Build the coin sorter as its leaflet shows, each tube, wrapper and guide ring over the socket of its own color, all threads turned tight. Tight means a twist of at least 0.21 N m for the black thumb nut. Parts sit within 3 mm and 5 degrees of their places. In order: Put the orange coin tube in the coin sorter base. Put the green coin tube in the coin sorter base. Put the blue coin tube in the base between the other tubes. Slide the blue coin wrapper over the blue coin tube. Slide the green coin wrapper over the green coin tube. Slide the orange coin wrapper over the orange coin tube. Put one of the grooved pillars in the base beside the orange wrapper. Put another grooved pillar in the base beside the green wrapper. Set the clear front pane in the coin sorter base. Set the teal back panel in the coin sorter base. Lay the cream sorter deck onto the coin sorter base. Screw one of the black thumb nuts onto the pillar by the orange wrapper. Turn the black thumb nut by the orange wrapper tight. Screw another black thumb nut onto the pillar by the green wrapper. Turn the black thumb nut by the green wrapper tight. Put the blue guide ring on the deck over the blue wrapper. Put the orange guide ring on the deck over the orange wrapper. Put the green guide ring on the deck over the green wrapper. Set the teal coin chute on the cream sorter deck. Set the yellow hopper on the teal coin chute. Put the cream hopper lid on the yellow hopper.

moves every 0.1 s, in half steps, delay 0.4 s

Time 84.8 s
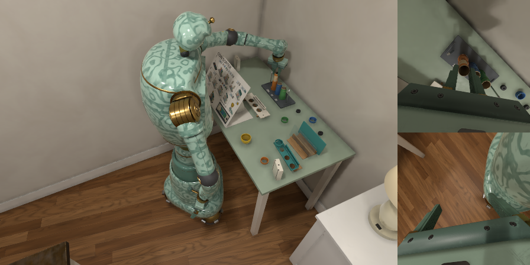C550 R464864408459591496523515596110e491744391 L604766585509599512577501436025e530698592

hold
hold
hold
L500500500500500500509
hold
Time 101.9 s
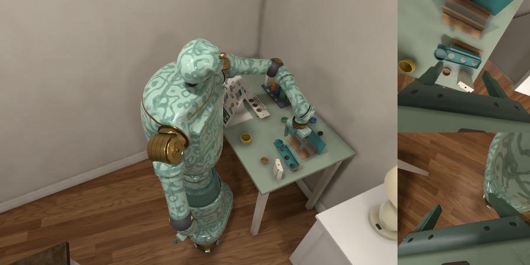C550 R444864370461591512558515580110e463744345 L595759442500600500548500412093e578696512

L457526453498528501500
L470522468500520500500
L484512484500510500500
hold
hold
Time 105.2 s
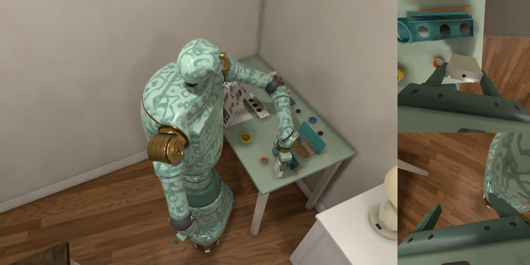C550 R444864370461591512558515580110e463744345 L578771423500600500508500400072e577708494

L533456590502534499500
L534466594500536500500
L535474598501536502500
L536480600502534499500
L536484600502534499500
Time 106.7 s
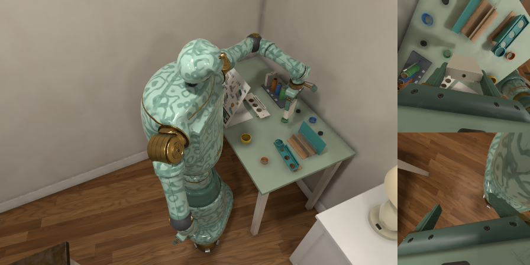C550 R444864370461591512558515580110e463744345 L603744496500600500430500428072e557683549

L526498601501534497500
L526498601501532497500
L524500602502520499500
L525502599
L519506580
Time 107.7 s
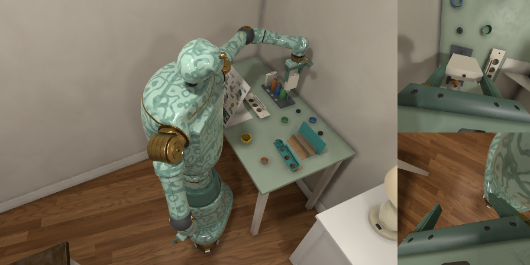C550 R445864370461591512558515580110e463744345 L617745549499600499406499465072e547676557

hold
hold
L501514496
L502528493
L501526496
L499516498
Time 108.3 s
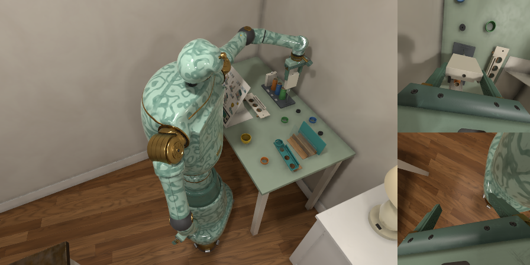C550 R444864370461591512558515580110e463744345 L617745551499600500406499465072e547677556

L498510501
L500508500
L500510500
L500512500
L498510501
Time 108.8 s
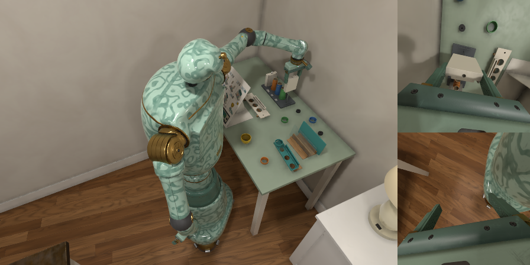C550 R444864370461591512558515580110e463744345 L618751550499600500406499465072e548678556

L498508501
hold
L500502500
hold
hold
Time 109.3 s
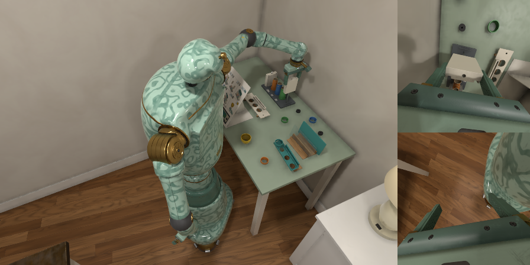C550 R444864370461591512558515580110e463744345 L618754550499600500406499465072e549679555

L497516499
L497538499
L500550500
L499552503
L498554501503500501500
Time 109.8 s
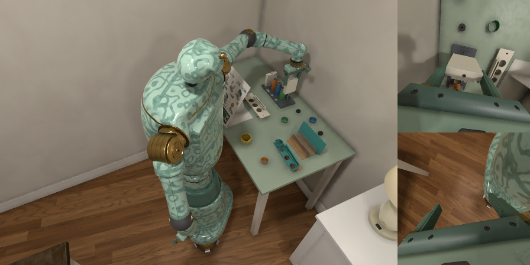C550 R444864370461591512558515580110e463744345 L618755551499600500406499465072e549680555

L498554501
L498548501
L498538501
L498526501
L498516501
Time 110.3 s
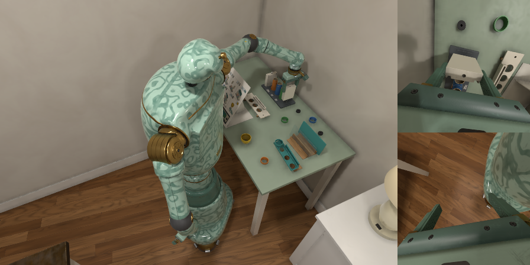C550 R444864370461591512558515580110e463744345 L618769550499600500406499465072e552685552

L498508501
hold
hold
L498502501500502500511
hold
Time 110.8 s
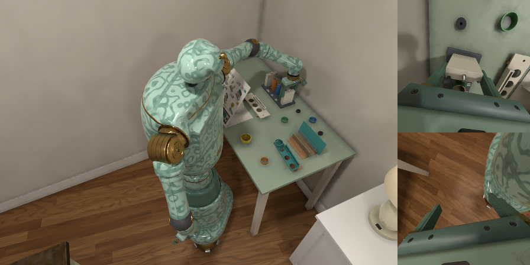C550 R444864370461591512558515580110e463744345 L618777551499600500406499465072e554690550

hold
hold
hold
hold
L500468500
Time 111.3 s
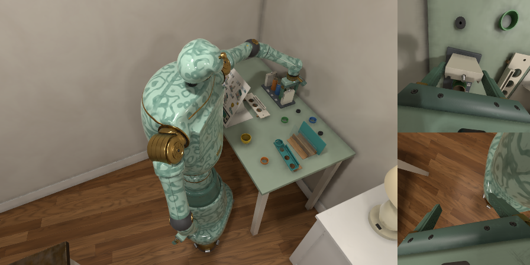C550 R444864370461591512558515580110e463744345 L617778551499600500406499466083e554691549

L501442496
L500444477
L499462454499498503500
L500470426498498505500
L500474407498498507500e517498488
L501478398498498507500e523500481
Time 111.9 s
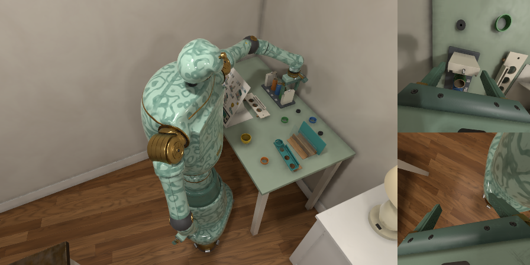C550 R444864370461591512558515580110e463744345 L617770550499600501406499466083e552687551

L500482394496500508460e526508476
L501486396496500508460e526514472
L501492396496498508460e534520463
L500498394496498506485
L500504394496498506500
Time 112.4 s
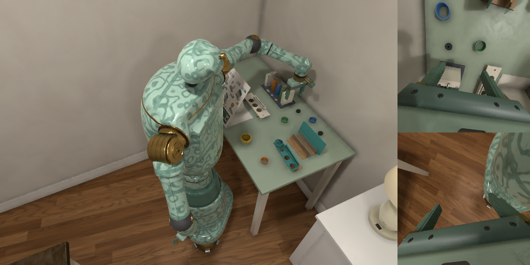C550 R444864370461591512558515580110e463744344 L618763527494600499407494464083e555685550

L502508396496498508500
L503514398498500507500
L501520398498500505500
L501524403498498505500
L502524419498498505500
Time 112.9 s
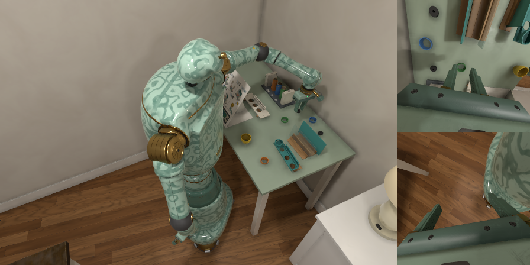C550 R444864370461591512558515580110e463744345 L618762498488599496408487463029e564691540

L503522440
L502514468
L499504490
hold
hold
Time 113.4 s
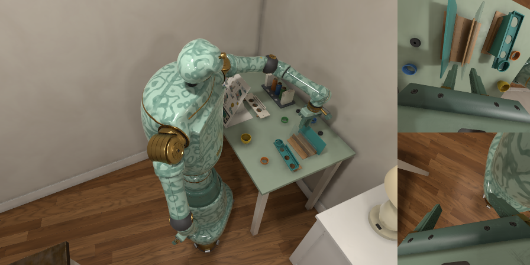C550 R445864370461591512558515580110e463744345 L619768473483598494409482463029e573698522

L496518499
L491538499500502500500
L491544499
L493538498500502500500
L494522500
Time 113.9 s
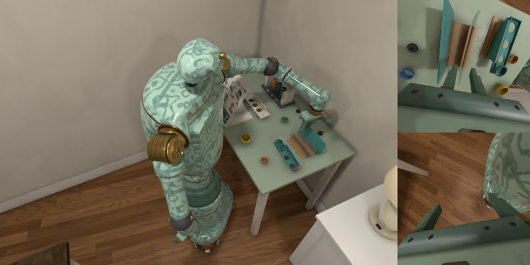C550 R444864370461591512558515580110e463744345 L619770470483598494409482463029e574699519

hold
hold
L500500500500500500485
hold
hold
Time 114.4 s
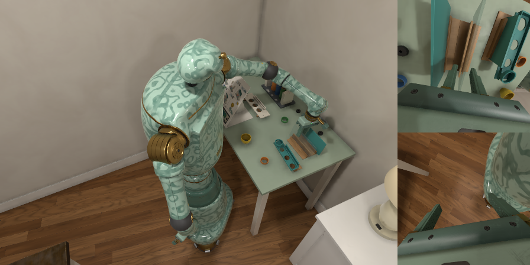C550 R444864370461591512558515580110e463744345 L617779470482598494409482464029e573704517

hold
L500498500500500500486
hold
hold
hold
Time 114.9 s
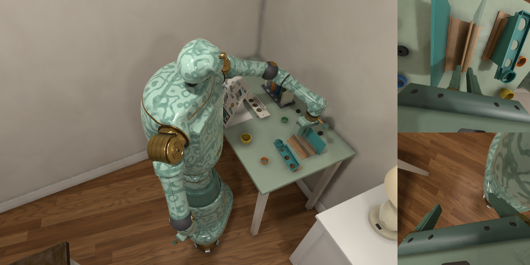C550 R444864370461591512558515580110e463744345 L617779470482598494409482464014e573704517

L503478501
L508456504
L510438505
L511428509
L505430528499500498500
L499440553
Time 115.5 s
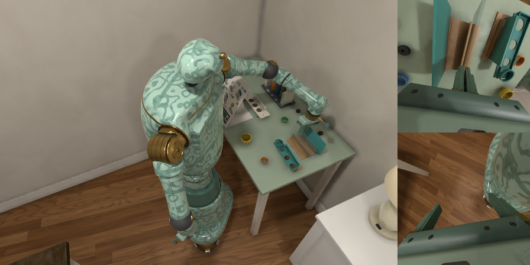C550 R445864370461591512558515580110e463744345 L617776470482598494409482464003e573703517

L492448577501500497500
L487454593501502497500
L485458600501502496500
L482462603502500495500
L480466604503500497500
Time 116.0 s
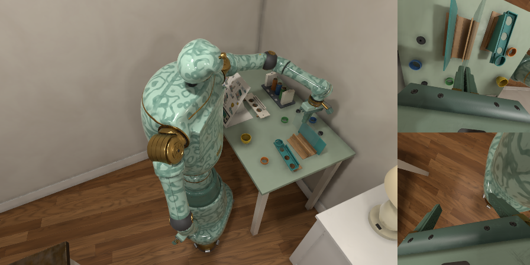C550 R444864370461591512558515580110e463744345 L619759479484599494408483464003e573695525

L480470604501500497500
L481474606502502495500
L481478606502502495500
L479482606502500495500
L479486606502500495500
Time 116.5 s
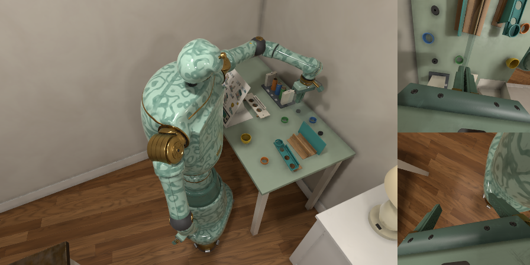C550 R444864370461591512558515580110e463744345 L614748506488599496407487465003e561685544

L479490606502500495500
L479496606502500495500
L478502609502502495500
L478506609502502495500
L480512608502500495500e470488512
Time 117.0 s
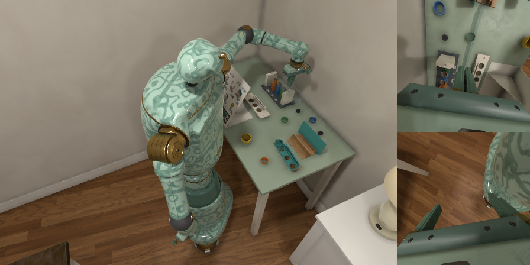C550 R444864370461591512558515580110e463744345 L609743536493600497407493465003e546676557

L479516605505500496500e480498509
L482516589503500497500
L487514568503500497500
L491508537
L497502510
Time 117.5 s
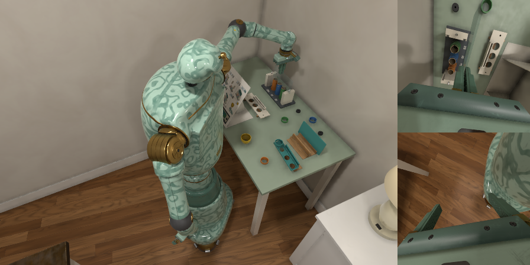C550 R444864370461591512558515580110e463744345 L603745565498600499406497466003e536669562

L500498500
hold
L499502498
L499518496
L496532493
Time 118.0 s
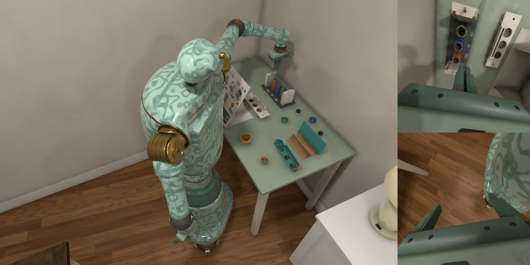C550 R444864370461591512558515580110e463744345 L600748577499600501406499466003e534669562

L496526495
L497514499
L500508500
L500508500
L500508500
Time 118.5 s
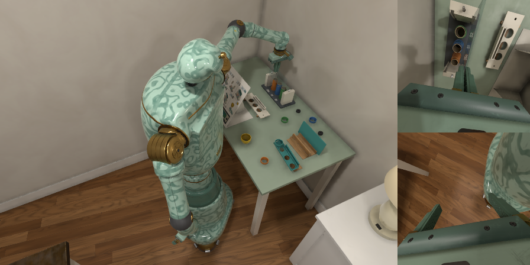C550 R444864370461591512558515580110e463744345 L600753576499600500406499466003e535670562

L500508500
hold
L499500498
hold
hold
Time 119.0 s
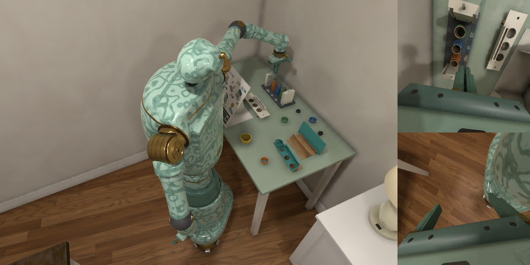C550 R444864370461591512558515580110e463744345 L600755577499600500406499466003e536671562

L498524501
L498548501498500501500
L498562501
L499564498
L498560501
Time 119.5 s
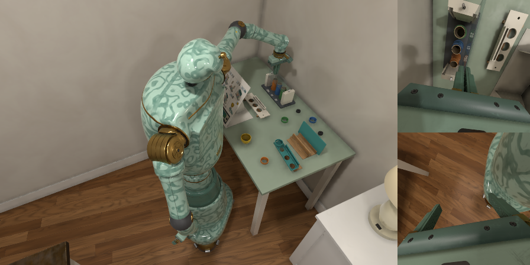C550 R444864370461591512558515580110e463744345 L600756577499600501406500465003e536671562

L498550501
L498534501
L497518499
L499506498
hold
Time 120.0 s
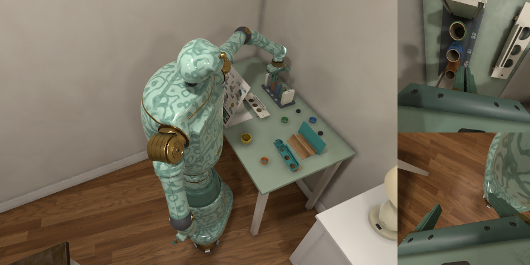C550 R444864370461591512558515580110e463744345 L600773577499600500406499465003e543677559

hold
L498498501500500500510
L498498501500500500509
hold
hold
hold
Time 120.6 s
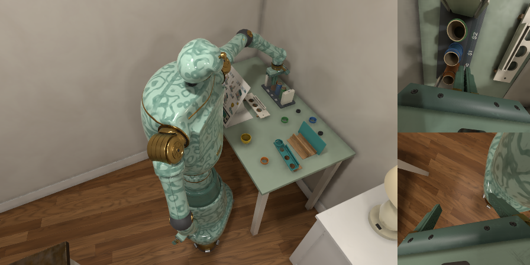C550 R444864370461591512558515580110e463744345 L600777577499600500406499465003e545680557

hold
L500474500
L501448496
L504448473
L510458448498500501500
L517464425497500503500
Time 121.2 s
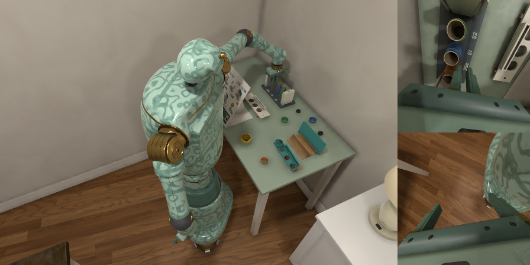C550 R444864370461591512558515580110e463744345 L600777577499600500406499465012e545680557

L521466406498500505500
L525472399498498505500
L526476396496498506517
L528482397496500506500
L528488397498500505500
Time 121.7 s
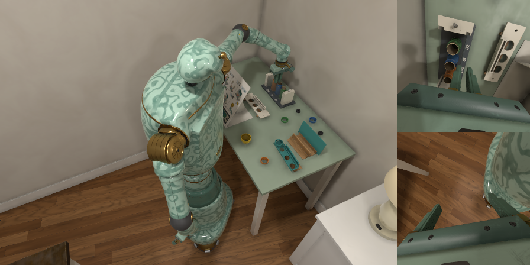C550 R444864370461591512558515580110e463744345 L602764564498600499406497465012e541674560

L532494396498498505500
L533498398498498505500
L535502397498500505500
L535504399498500505500e560526446
L535508399498498505500e560524440
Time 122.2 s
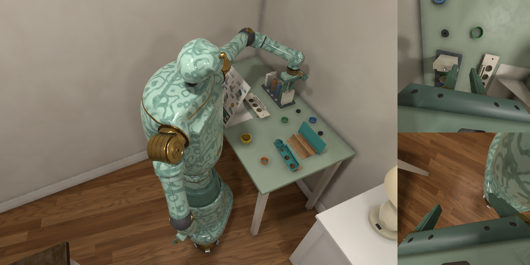C550 R444864370461591512558515580110e463744345 L610759536493600497407493465029e548678556

L536512401498498505500e556524434
L536516401
L536516401499500503500
L536520401498500505500
L535524406498500505500
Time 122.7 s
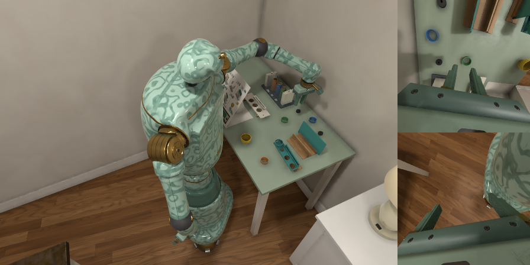C550 R444864370461591512558515580110e463744345 L620760508488599495408487464029e563686542

L529524423499498503500
L521522444
L511514471500500500500
hold
hold
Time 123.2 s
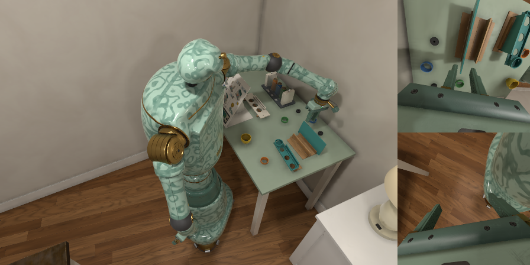C550 R445864370460591512558515580110e463744345 L630766481483598493409482464029e576693519

hold
hold
hold
L496520499
L493540498
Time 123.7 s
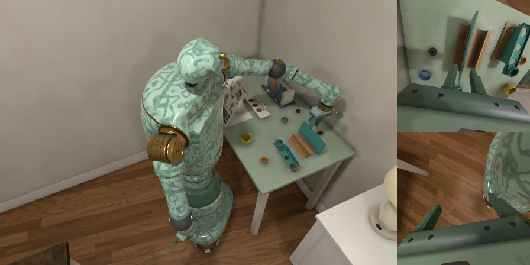C550 R445864370461591512558515580110e463744345 L632769476482598493409481463029e579696509

L493546498500502500500
L493542498501502497500
L494526500
hold
hold
L500498500500500500485
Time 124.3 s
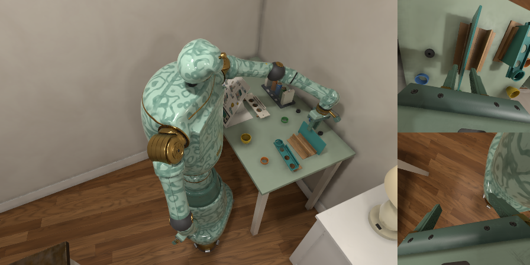C550 R444864370461591512558515580110e463744345 L631776475482598493409481464029e578699507

hold
hold
hold
L499500498500500500486
hold
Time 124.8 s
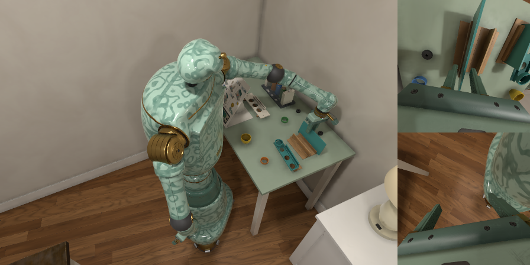C550 R445864370461591512558515580110e463744345 L631779475483598494409482464027e578701507

hold
hold
hold
hold
hold
